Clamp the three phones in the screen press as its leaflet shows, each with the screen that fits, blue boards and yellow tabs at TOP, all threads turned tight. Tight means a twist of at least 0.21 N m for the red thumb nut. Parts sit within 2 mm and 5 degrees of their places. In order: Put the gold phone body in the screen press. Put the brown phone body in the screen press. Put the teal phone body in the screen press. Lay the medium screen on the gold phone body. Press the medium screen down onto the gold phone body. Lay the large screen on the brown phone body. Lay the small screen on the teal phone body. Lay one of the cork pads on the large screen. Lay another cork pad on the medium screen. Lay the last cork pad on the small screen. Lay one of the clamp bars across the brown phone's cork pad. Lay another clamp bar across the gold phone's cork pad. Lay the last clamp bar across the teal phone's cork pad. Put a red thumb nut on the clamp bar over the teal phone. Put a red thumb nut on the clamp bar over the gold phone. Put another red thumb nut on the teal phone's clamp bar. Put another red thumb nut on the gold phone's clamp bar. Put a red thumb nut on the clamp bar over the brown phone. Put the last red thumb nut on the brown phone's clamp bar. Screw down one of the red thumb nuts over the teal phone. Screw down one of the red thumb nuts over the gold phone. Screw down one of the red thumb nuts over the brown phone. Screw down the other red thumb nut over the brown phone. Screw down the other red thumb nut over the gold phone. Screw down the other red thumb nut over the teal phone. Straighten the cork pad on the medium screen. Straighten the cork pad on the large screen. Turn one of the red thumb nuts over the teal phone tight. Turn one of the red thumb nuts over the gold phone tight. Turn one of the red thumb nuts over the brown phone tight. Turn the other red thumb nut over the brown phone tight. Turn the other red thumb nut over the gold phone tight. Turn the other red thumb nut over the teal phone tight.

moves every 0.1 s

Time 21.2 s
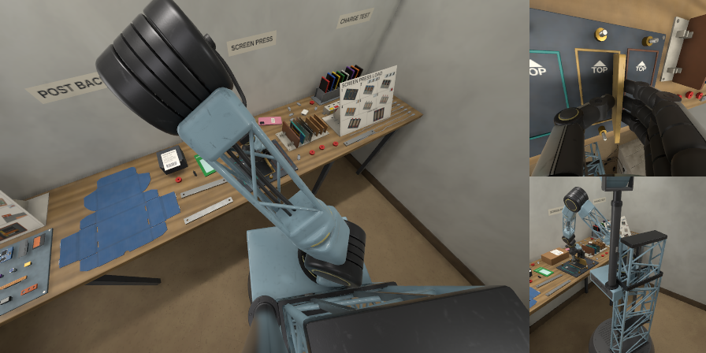C558 R500685393536591521580459544007t500482675i530513678m500513678r470513678e472531306

R493501496t500496500i500504500m500504500r500504500
R494502496t500499500r500502500
R494502497500500499500t500495500i500506500m500506500r500506500
R494503497t500497500i500503500m500503500r500503500
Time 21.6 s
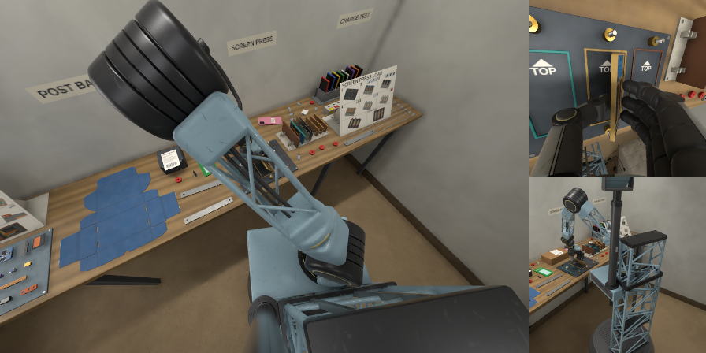C558 R497686392537591521579458544015t500479676i530517678m500517678r470517678e470532304

R494504497t500493499i500505500m500505500r500505500
R494504497i500503500m500503500
R491506495t500492500i500506501m500506501r500506501
R490508494t500492500i500506500m500506500r500506500
